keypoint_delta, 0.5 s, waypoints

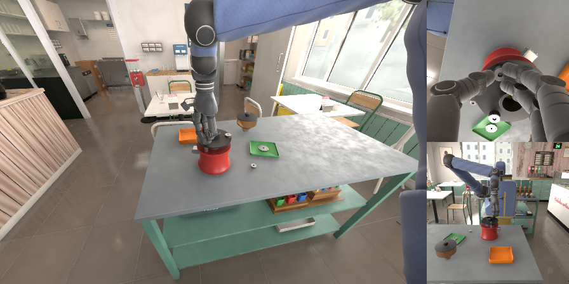R -28 303 474, 0 100 0, -49 0 87, 9, tips 0 -16 177, 15 16 178, -15 15 178. Camera 1335, 0 57 82, 100 0 0

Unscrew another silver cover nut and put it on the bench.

R500507499497500505502500497t500502500i500498500m500498500
